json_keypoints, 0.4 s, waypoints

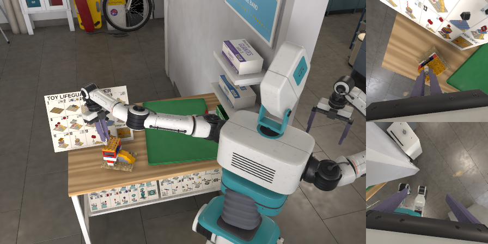R 330 -174 303, 0 0 -100, 0 -100 0, 128. L -109 729 160, -2 -20 -98, 100 -10 0, 14. Base. Camera -912 -221 1246, 65 41 -64, 54 -84 2
{"right": {"points": [329.8, -174.0, 423.3, 329.8, -99.8, 303.4, 329.9, -247.8, 303.1]}, "left": {"points": [-106.6, 753.0, 277.2, -92.1, 727.4, 159.7, -125.9, 730.6, 159.7]}, "base": [0.0, 0.0, 0.000]}

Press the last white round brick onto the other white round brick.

{"right": {"points": [329.6, -173.8, 423.4, 329.6, -99.6, 303.5, 329.7, -247.6, 303.3]}, "left": {"points": [-109.2, 753.1, 276.3, -101.2, 728.4, 158.7, -121.4, 730.3, 158.7]}, "base": [-0.1, 0.1, 0.000]}
